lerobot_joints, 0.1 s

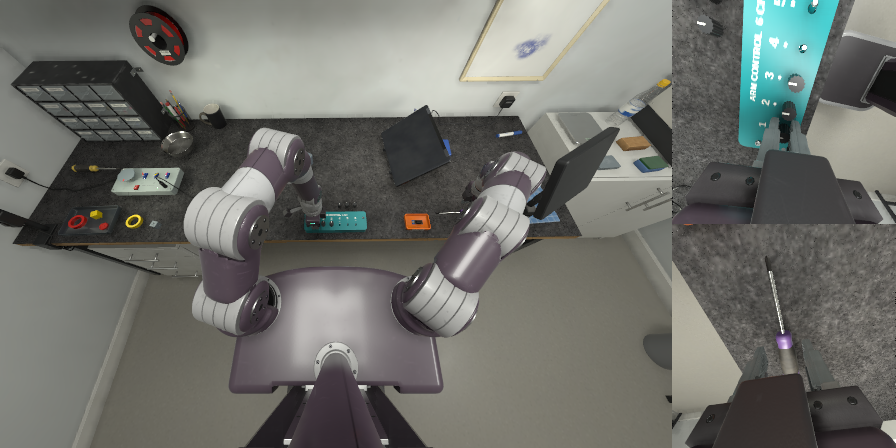R joints 38 69 16 54 -11 36 -120, 466 -540 58, 0 -14 -99, 100 1 0, 50. L joints -18 37 49 82 -1 12 -69, 396 82 47, 1 0 -100, -100 -3 -1, 16. Torso joints 751. Base. Head 0 64. Camera 5 -2 856, 43 0 -90, 0 -100 0
{"right_j1.pos": 38.3, "right_j2.pos": 68.8, "right_j3.pos": 15.7, "right_j4.pos": 54.5, "right_j5.pos": -10.7, "right_j6.pos": 36.0, "right_j7.pos": -120.2, "right_grip.pos": 54, "left_j1.pos": -17.8, "left_j2.pos": 37.0, "left_j3.pos": 49.0, "left_j4.pos": 81.6, "left_j5.pos": -1.2, "left_j6.pos": 11.8, "left_j7.pos": -69.3, "left_grip.pos": 17, "t1.pos": 751.1, "forward.pos": 0.0, "left.pos": 0.0, "turn_left.pos": 0.0, "pan.pos": 0.0, "tilt.pos": 64.1}

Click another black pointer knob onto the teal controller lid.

{"right_j1.pos": 37.9, "right_j2.pos": 64.5, "right_j3.pos": 16.7, "right_j4.pos": 57.8, "right_j5.pos": -10.8, "right_j6.pos": 36.0, "right_j7.pos": -119.6, "right_grip.pos": 54, "left_j1.pos": -17.4, "left_j2.pos": 37.3, "left_j3.pos": 49.1, "left_j4.pos": 81.5, "left_j5.pos": 0.4, "left_j6.pos": 11.3, "left_j7.pos": -71.1, "left_grip.pos": 0, "t1.pos": 751.4, "forward.pos": -0.2, "left.pos": -0.1, "turn_left.pos": 0.0, "pan.pos": 0.0, "tilt.pos": 64.1}
